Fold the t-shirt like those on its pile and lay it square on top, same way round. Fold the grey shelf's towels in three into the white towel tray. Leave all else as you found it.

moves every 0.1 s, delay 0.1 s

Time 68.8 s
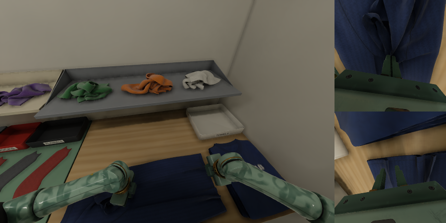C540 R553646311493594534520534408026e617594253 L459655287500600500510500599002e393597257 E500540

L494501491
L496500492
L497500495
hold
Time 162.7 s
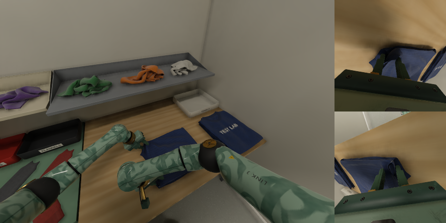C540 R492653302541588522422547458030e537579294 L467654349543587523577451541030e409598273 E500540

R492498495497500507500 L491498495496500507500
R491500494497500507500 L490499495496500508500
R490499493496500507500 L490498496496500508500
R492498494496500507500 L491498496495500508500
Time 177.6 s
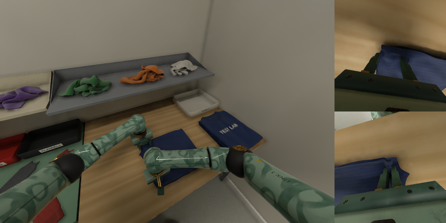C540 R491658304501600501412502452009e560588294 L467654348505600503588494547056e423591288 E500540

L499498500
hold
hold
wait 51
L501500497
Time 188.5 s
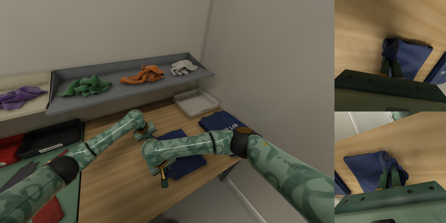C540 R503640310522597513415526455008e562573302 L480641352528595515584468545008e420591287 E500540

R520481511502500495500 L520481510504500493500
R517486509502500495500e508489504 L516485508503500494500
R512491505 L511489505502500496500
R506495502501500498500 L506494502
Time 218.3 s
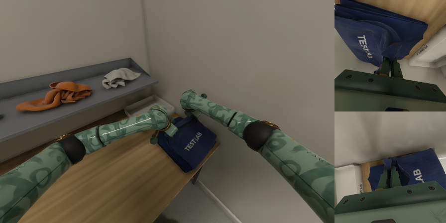C540 R544619383528586543570512429008e574569303 L509619350529586543430488571007e427578298 E500540

R525500486500504500500 L520499490501504500500 B507502521
R526499484500505500500 L521499489500504500500 B507502522
R527500484500505499500 L522499490500505500500 B508502522
R527500483499505499500 L521499489500505500500 B508502523
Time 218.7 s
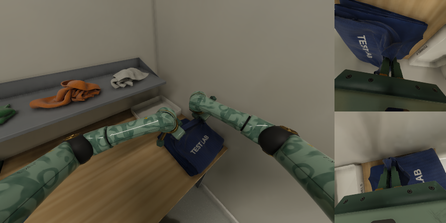C540 R554619377531585542565513425008e586571300 L517619347531585541434488575007e433579298 E500540

R526499483500504500500 L521499489500504500500 B508503522
R525499483500504500500 L520500488500504500500 B507503522
R524500483500504500500 L518499488500504500500 B507502520
R522500485500504500500 L517499489500504500500 B506502519
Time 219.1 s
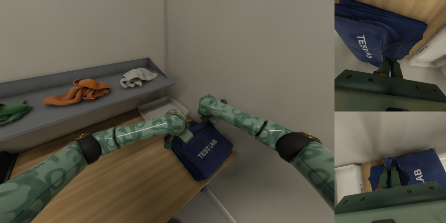C540 R566619370533585540561513422008e596572295 L527619342534586539440488579007e440579299 E500540

R520500487500504500500 L516499491500503500500 B506502517
R516500488500503500500 L512499492500503500500 B505501515
R512499490500502500500 L509499493 B504501511
R510499492500502500500 L508499494501502500500 B503501508
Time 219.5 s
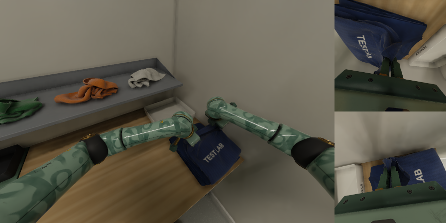C540 R574619364535586538557513419008e604572290 L533619338536586537444488582007e445579299 E500540

R506499495 L505499496 B502501505
hold
hold
hold
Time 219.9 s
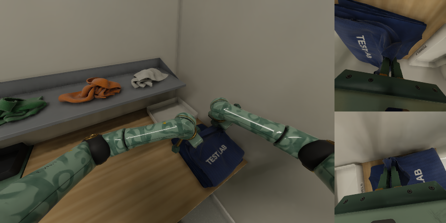C540 R577619362536586537555513418008e606571289 L536619337536585537445487583007e446579298 E500540

hold
hold
hold
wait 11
R498503503 L498504503
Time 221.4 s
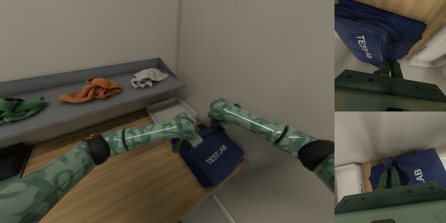C540 R576619362536586537555513418008e606571289 L535619337536585537445487583007e446579299 E500540

R496508506 L496508507
R494512510 L493512510
R492514512499500500500 L491514512499500500500
R492515513 L491515513
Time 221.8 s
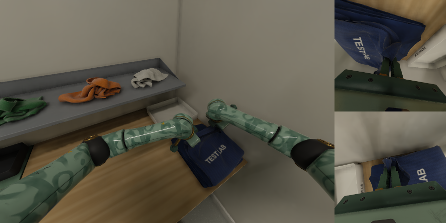C540 R575622365536586537555513417008e603573290 L534622340536586537445487583007e445580298 E500540

R491515513 L491515514
R491515513500501499500 L491515514500500500500
R491515513 L490515513499501500500
R491514514500500500500 L490514514
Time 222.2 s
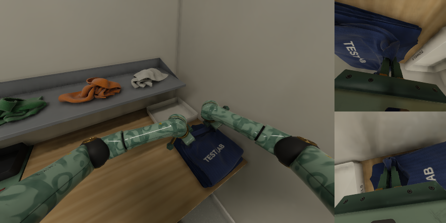C540 R571630372537586535554511417008e595575294 L530630347536586536445489583007e444582297 E500540

R492513514499500500500 L491514514
R491513514 L491514514499500500500
R490513514499500500500 L490513514
R490513514499500501500 L490513514499500500500
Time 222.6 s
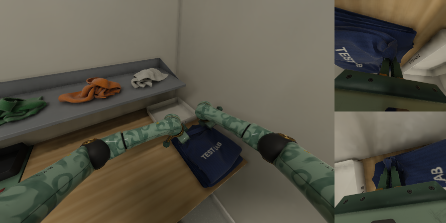C540 R567636378537587533554510416008e585576298 L526636353537587534446490584007e444583297 E500540

R490513515 L490513514499500501500
R490514515500500501500 L490513514499500501500
R490513514499500501500 L490512514
R491509512 L491510511499500500500
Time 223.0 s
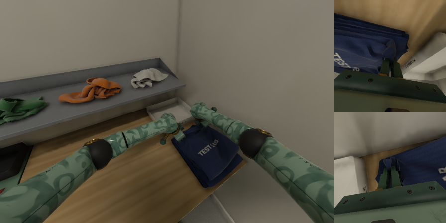C540 R562643384535588532553509416008e571575301 L521642359536588532446491584007e446583297 E500540

R494505507 L493507508
R499502503
hold
hold
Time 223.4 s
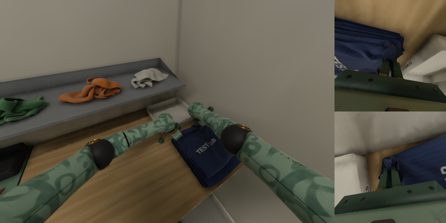C540 R561644387535588531554508416008e555571303 L520645362536588531446492584007e448583297 E500540

L499500500
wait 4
R502497497 L502496496
R504493493 L504492492
R508489488 L507488488500500501500
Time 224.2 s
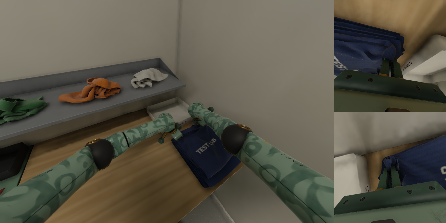C540 R561644387535588531554508416008e559572303 L520644361536588531446492584007e447583296 E500540

R509485485 L508484485
R510484483 L509483484501500501500
R510483483 L509483483
R510483483500500500500 L509483483
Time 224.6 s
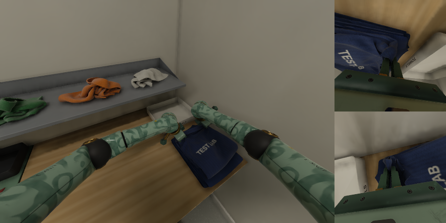C540 R564638381535588532554509416008e577576300 L523638356535588532446491584007e445582297 E500540

R510483483 L509483484
R510483483500500500500 L509484484
R510484483 L509484484
R508487486500500500500 L507487486
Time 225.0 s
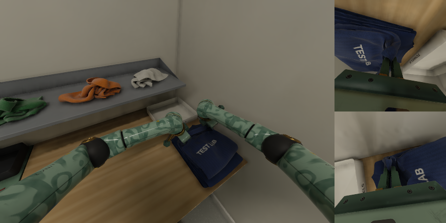C540 R567632375535588532554509416008e589576296 L526632350535588532446490584007e444582297 E500540

R506490490500500500500e514495496 L505491490500500500500
L502495495
hold
R501499499
